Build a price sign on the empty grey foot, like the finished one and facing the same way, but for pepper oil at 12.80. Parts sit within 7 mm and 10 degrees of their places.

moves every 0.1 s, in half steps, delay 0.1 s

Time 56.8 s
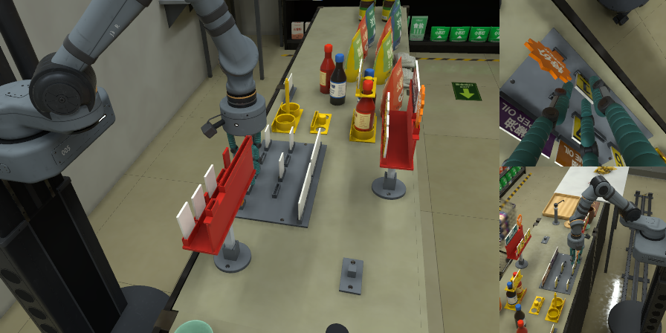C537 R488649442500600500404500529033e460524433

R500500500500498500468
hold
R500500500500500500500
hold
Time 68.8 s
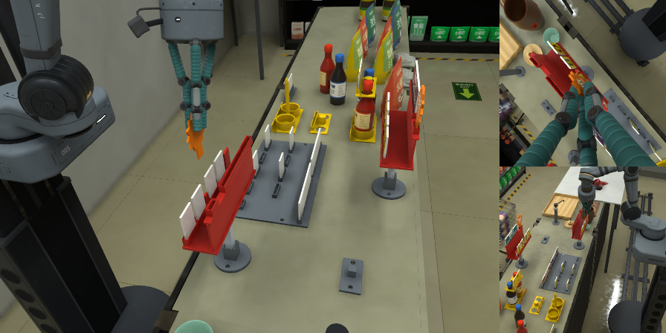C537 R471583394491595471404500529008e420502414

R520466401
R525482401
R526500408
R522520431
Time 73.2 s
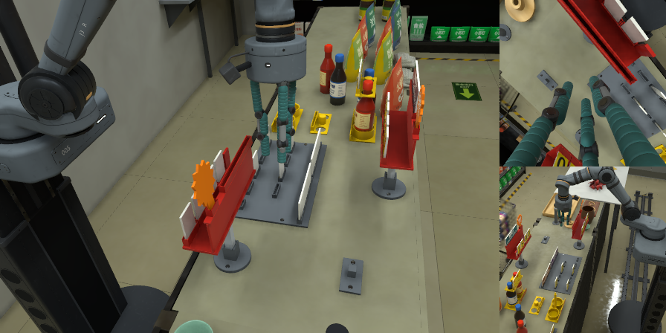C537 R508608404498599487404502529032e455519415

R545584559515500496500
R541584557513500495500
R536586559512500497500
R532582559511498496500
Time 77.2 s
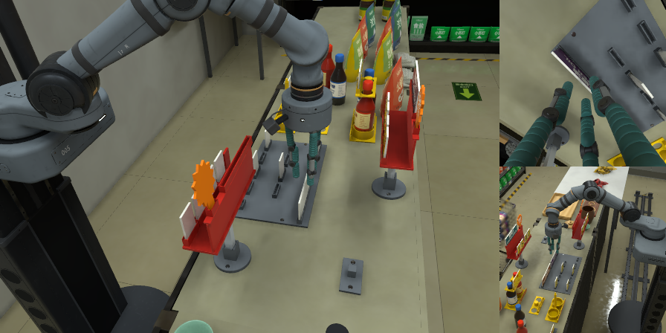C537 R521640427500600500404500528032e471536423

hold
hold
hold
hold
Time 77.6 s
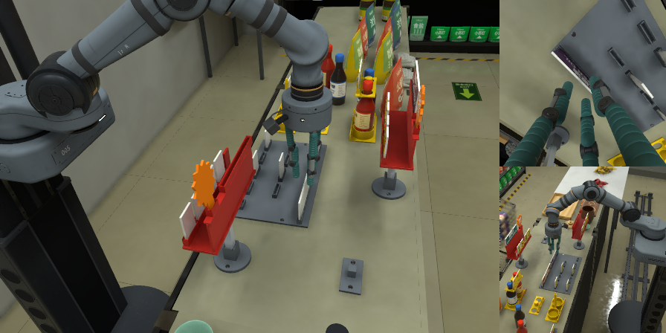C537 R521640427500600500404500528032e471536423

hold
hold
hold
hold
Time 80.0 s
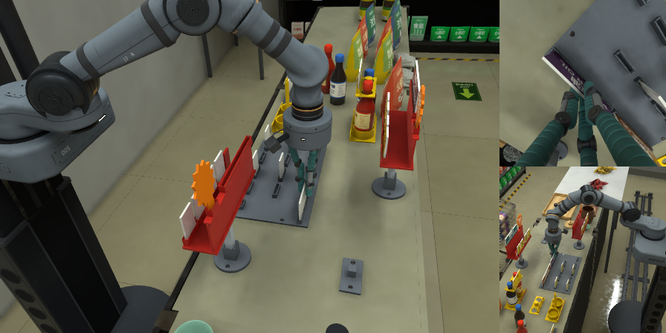C537 R522651426500600500404500528009e474543423

hold
hold
R500474500
R500448500
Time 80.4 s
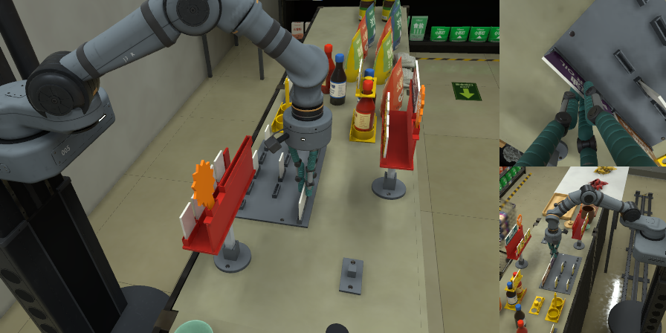C537 R522647426500600500404500528008e473541423

R496426494
R486416487
R476408475
R466406469
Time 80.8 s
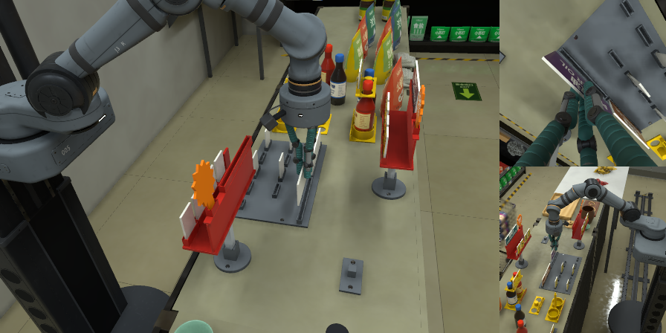C537 R518629423501600500404501528008e466530421

R462406464
R461406461501502503500
R459410461
R456410462
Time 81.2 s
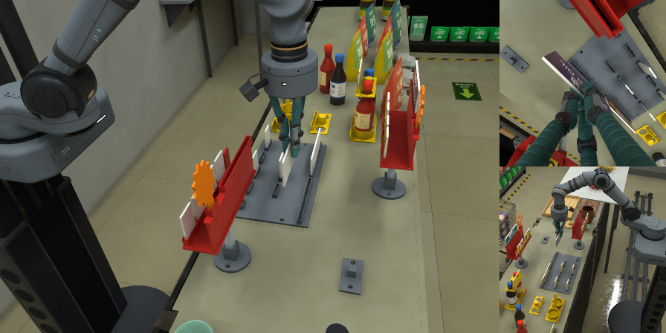C537 R511611416501600501404501529008e455518416

R454410461
R453412458
R451416455
R446424450
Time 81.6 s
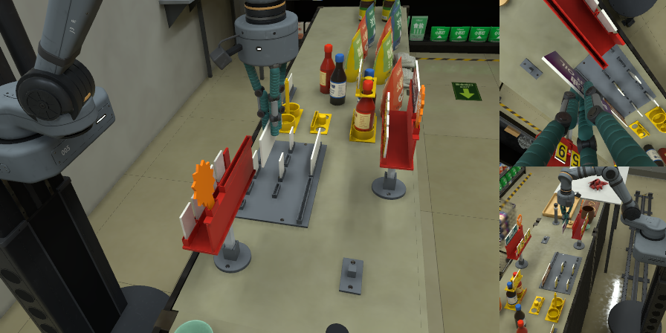C537 R501592407501600500404501529008e442510411

R439444447
R436468443e443482466
R448502455
R468528469
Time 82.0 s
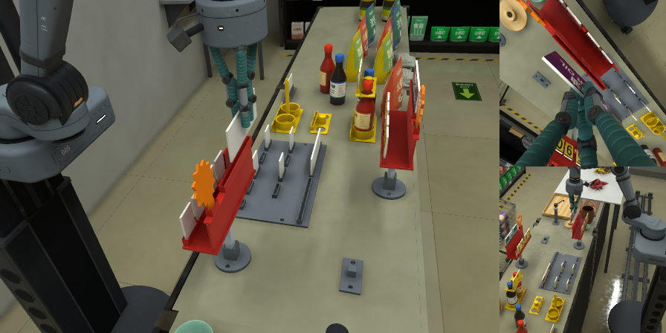C537 R487586395500600501404500529008e431506405

R486526487
R498510499
hold
hold
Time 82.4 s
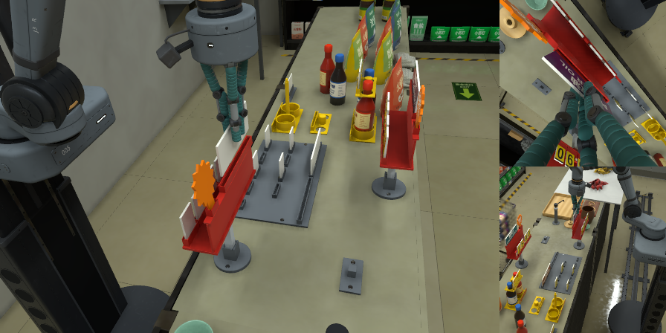C537 R487588394500600500404500529008e430506404

hold
hold
hold
R501500498
hold
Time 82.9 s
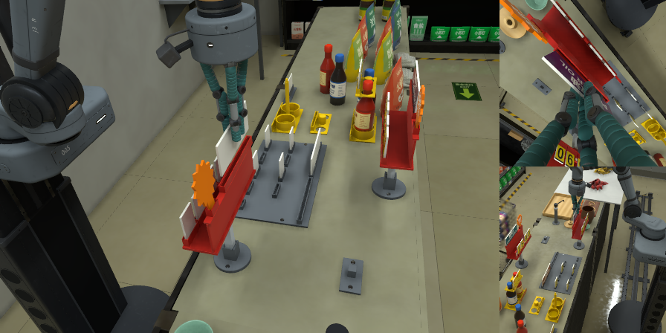C537 R487588394500600500404500529008e430506404

hold
hold
hold
R499510502498500499500
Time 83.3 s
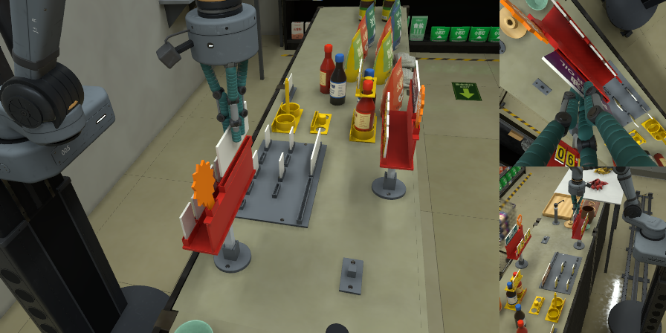C537 R487589394500600500404500529008e430506404

R496518503
R496520503498502499500
R500516500
R501516498
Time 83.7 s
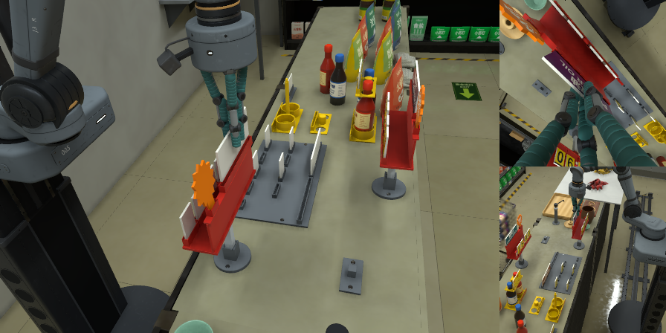C537 R487592394500600499405501530008e430506405

R500516500
R497516501500498500500
R497514501
hold
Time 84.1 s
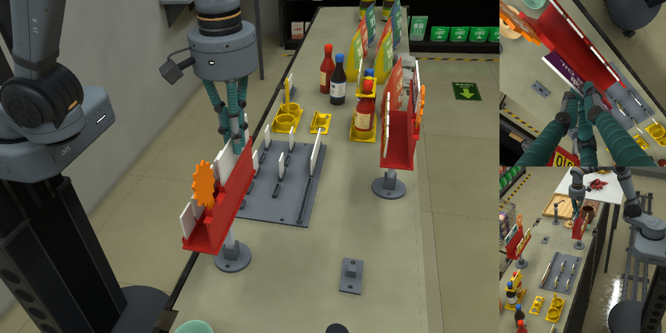C537 R486596394500600499404501529008e430506404

R500502500
hold
hold
R500500500500500500524
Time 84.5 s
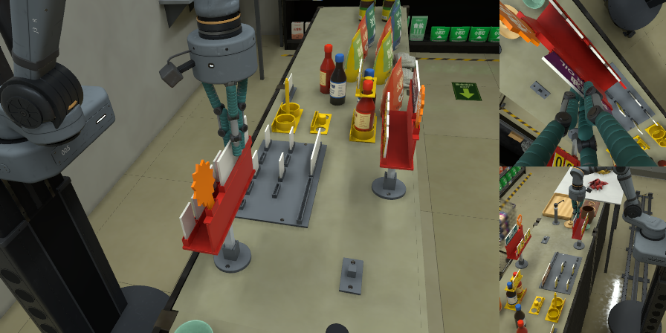C537 R486596394500600499404501529008e430506404

hold
hold
hold
hold
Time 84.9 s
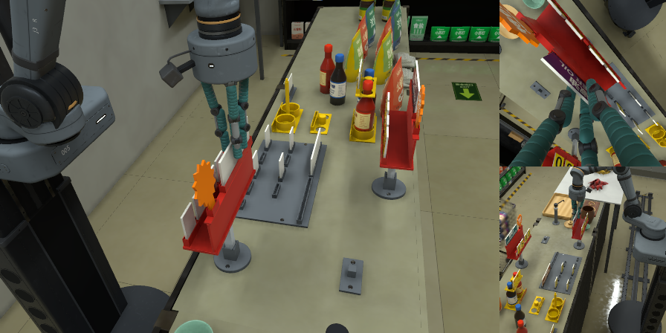C537 R486596394500600499404501529028e430506404

hold
R500494500
R500474500
R500454500500500500518
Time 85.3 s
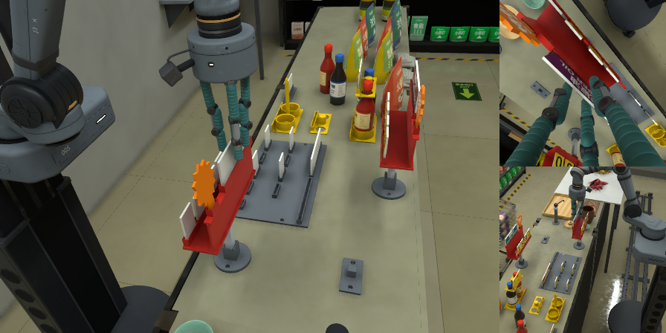C537 R486592394501600499404501529032e430506405

R499442502
R491438505
R467442518
R443454531
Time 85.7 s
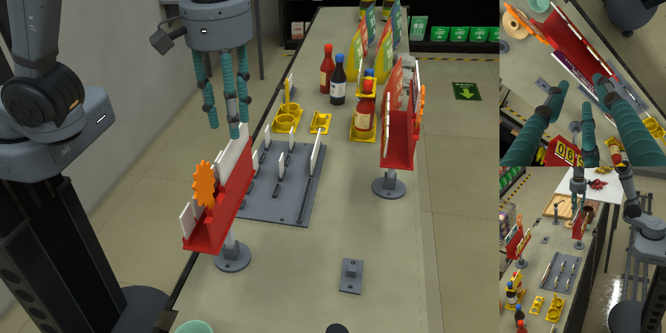C537 R482580397501600499404501529050e425504406

R428466541
R424474544
R428480539
R441486532
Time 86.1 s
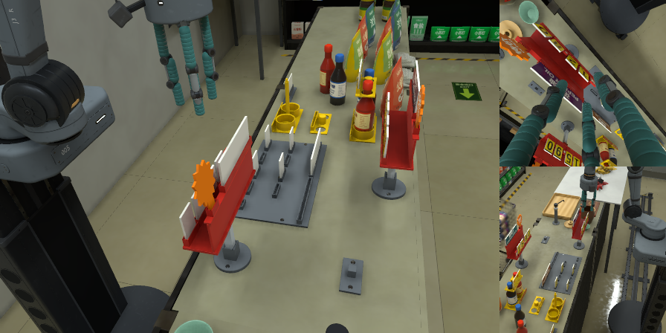C537 R466574405502600499404502529050e408501410

R465494517
hold
hold
hold
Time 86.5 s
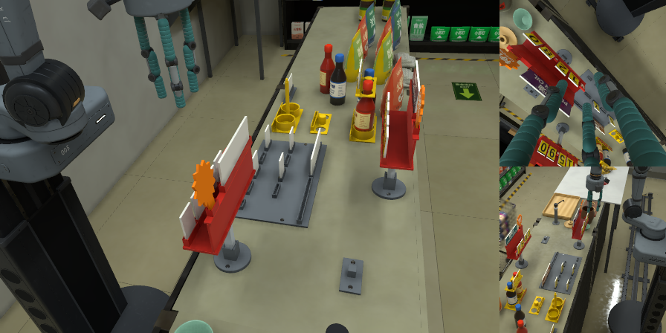C537 R464574406501600499404501529050e405501410

hold
hold
hold
hold
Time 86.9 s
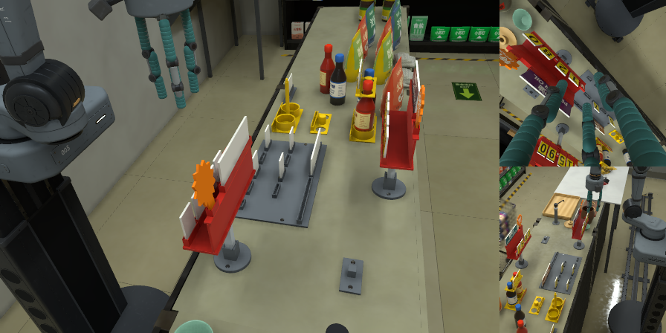C537 R464574406500600499404501529050e405501410

hold
hold
hold
hold
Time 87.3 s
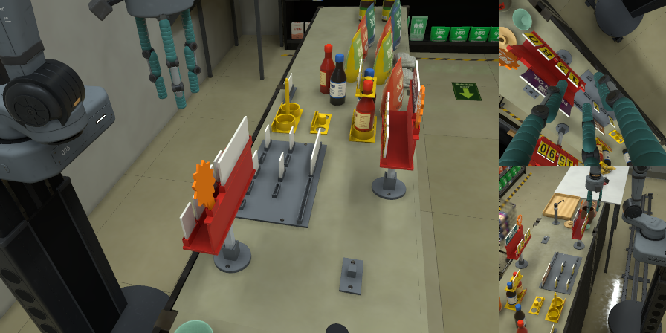C537 R464574406500600499404501529050e405501410

hold
hold
hold
hold
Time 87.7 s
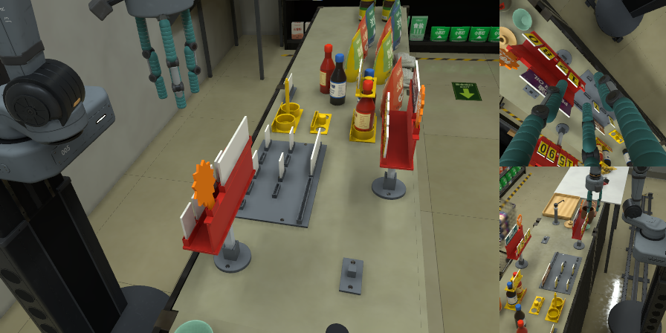C537 R464574406500600499404501529050e405501410

hold
hold
hold
hold
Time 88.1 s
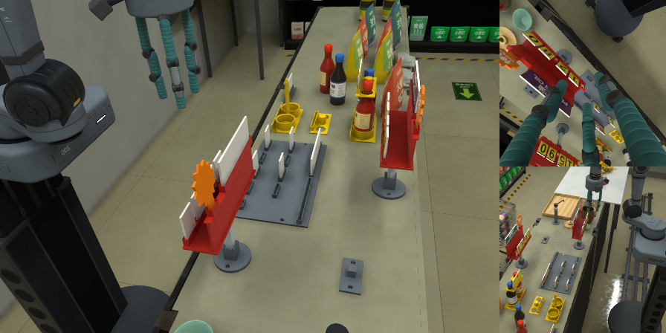C537 R464574406500600499404501529050e405501410

hold
hold
hold
hold
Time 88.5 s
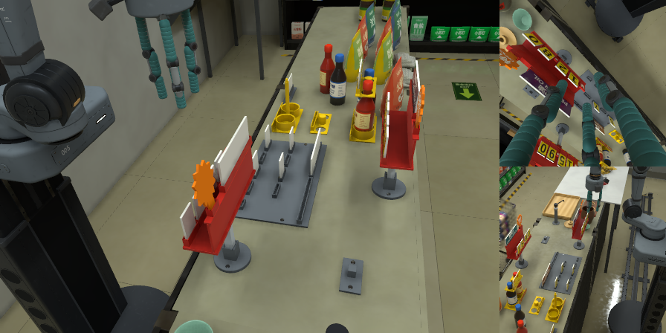C537 R464574406500600499404501529050e405501410

hold
hold
hold
hold
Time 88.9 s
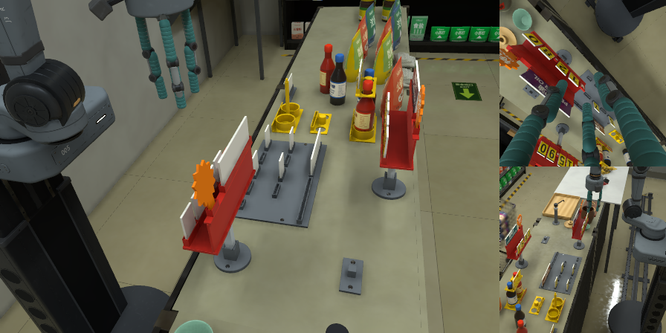C537 R464574406500600499404501529050e405501410

hold
hold
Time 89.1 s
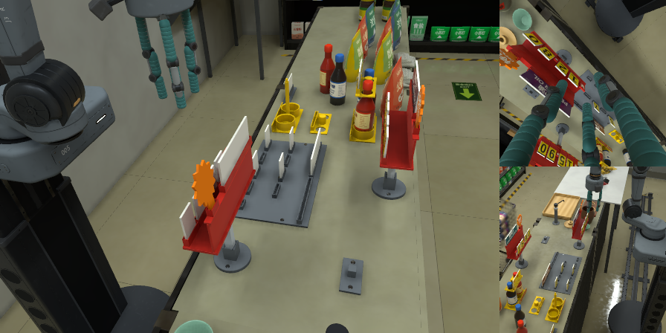C537 R464574406500600499404501529050e405501410

hold
hold
hold
hold
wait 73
done
